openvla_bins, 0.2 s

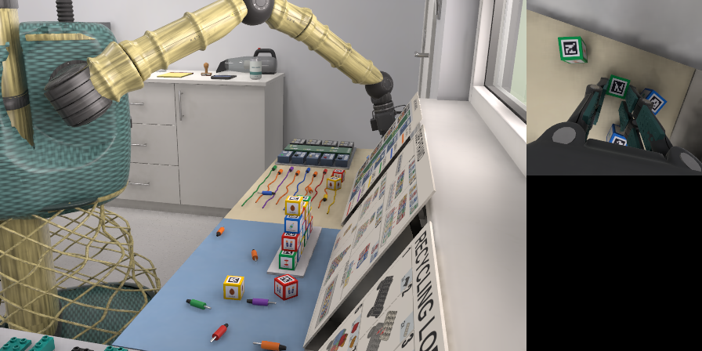R 420 -66 1686, 25 94 23, -24 29 -93, 29. Base. Camera 1168, 0 -96 -29

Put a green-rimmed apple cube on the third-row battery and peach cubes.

126 109 121 128 129 128 48 128 128 128
